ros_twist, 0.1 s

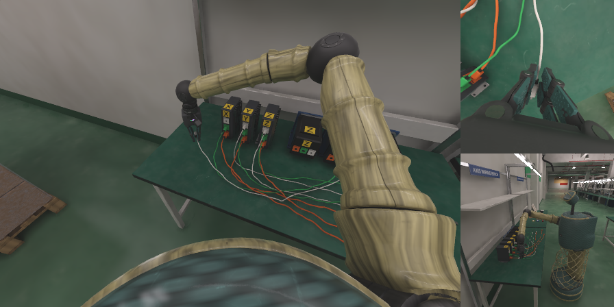R 777 70 136, 4 0 -100, -10 100 0, 12. Base. Head -8 47. Camera 129 -11 680, 68 -9 -73, -14 -99 0

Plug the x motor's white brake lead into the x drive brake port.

twist: {linear: {x: 0.028, y: -0.161, z: 0.069}, angular: {x: 0.03, y: -0.03, z: -1.16}}
gripper: {position: 0.000}
cmd_vel: {linear: {x: 0.000, y: 0.000}, angular: {z: 0.00}}
head: {pan: 0.00, tilt: 0.00}
